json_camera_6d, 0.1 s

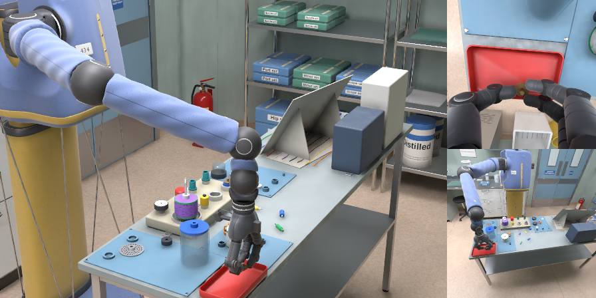R 52 323 1942, 0 92 39, 49 -34 80, 13, tips 0 -20 158, 15 15 160, -15 15 160. Base. Camera 1052, 0 -92 -38
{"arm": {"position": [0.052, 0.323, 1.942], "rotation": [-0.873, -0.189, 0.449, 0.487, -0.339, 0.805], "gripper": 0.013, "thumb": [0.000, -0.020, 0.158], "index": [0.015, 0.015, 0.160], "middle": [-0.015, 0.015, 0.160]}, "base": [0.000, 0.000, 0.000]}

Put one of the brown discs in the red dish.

{"arm": {"position": [0.054, 0.331, 1.942], "rotation": [-0.864, -0.185, 0.468, 0.503, -0.330, 0.799], "gripper": 0.000, "thumb": [0.000, -0.017, 0.157], "index": [0.015, 0.014, 0.159], "middle": [-0.015, 0.012, 0.159]}, "base": [0.000, 0.000, 0.000]}
